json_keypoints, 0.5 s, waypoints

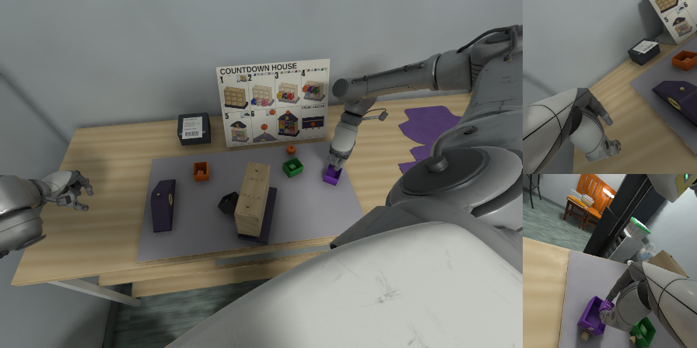R 389 -537 93, 0 0 -100, -51 86 0, 8, tips 16 33 134, 17 66 135, 7 48 67, -11 47 60. L 673 193 142, 0 0 -100, -91 42 0, 18, tips 15 -27 134, 16 -75 135, 7 -47 80, -11 -43 71. Base. Head -33 55. Camera 116 -41 757, 47 -31 -82, -55 -84 0
{"right": {"points": [389.3, -536.5, 213.0, 396.5, -548.9, 93.0, 382.2, -524.7, 93.0], "thumb": [15.7, 33.2, 134.1], "index": [16.6, 66.4, 135.3], "middle": [7.0, 48.4, 67.4], "ring": [-10.8, 46.9, 60.2]}, "left": {"points": [673.1, 192.7, 262.1, 656.2, 201.0, 142.1, 690.6, 185.2, 142.2], "thumb": [14.7, -26.9, 133.9], "index": [16.3, -74.9, 135.4], "middle": [6.9, -46.8, 80.3], "ring": [-10.6, -43.5, 71.0]}, "base": [0.0, 0.0, 0.000], "head": [-0.582, 0.962]}

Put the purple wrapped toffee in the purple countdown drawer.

{"right": {"points": [387.2, -535.4, 189.3, 394.0, -543.0, 69.3, 383.7, -525.9, 69.3], "thumb": [16.2, 42.2, 131.6], "index": [17.9, 58.4, 132.8], "middle": [6.9, 48.2, 68.2], "ring": [-10.8, 47.0, 60.3]}, "left": {"points": [673.2, 193.0, 262.1, 656.3, 201.1, 142.1, 690.6, 185.4, 142.1], "thumb": [15.0, -26.7, 133.9], "index": [16.1, -74.9, 135.4], "middle": [6.9, -46.4, 79.7], "ring": [-10.6, -43.3, 70.5]}}
